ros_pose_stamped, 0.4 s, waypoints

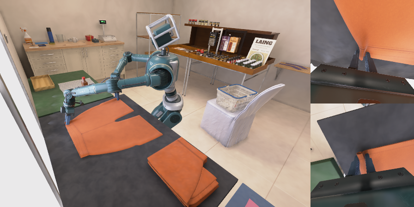R 417 -20 814, -2 3 -100, -65 76 3, 19. L 680 351 817, 22 22 -95, -64 77 3, 18. Base. Camera 96 1182 1487, -2 -86 -51, -100 -1 5
right_pose: {position: {x: 0.4168, y: -0.0197, z: 0.8140}, orientation: {x: 0.344, y: -0.939, z: -0.015, w: 0.002}}
right_gripper: {position: 0.0186}
left_pose: {position: {x: 0.6796, y: 0.3511, z: 0.8169}, orientation: {x: -0.334, y: 0.929, z: 0.069, w: 0.144}}
left_gripper: {position: 0.0182}
base: {forward: 0.0000, left: 0.0000, turn_left: 0.000}

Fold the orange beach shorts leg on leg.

right_pose: {position: {x: 0.4119, y: -0.0153, z: 0.8101}, orientation: {x: 0.344, y: -0.939, z: -0.014, w: 0.003}}
right_gripper: {position: 0.0065}
left_pose: {position: {x: 0.6753, y: 0.3568, z: 0.8121}, orientation: {x: -0.334, y: 0.929, z: 0.067, w: 0.140}}
left_gripper: {position: 0.0079}
base: {forward: -0.0002, left: -0.0001, turn_left: 0.000}
